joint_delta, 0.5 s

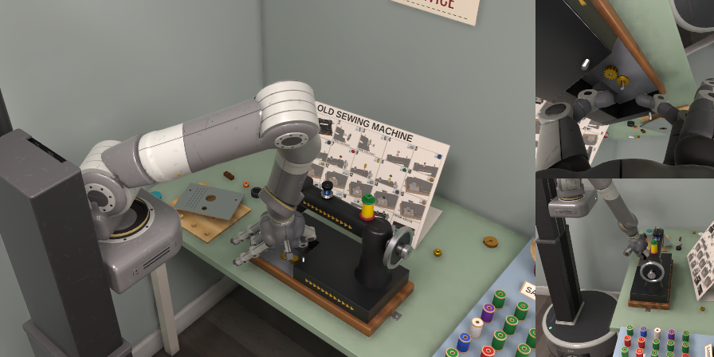R joints 59 59 35 129 -132 13 -53, 471 -86 76, 28 23 -93, -75 66 -6, 34, tips 0 -30 158, 30 123 159, 0 28 160, -30 123 159. Torso joints 863. Base. Camera -494 -939 1321, 57 54 -62, 67 -74 -2

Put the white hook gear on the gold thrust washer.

R440427486589467507438501t500499500i500502498m500501500r500503497 B500500500
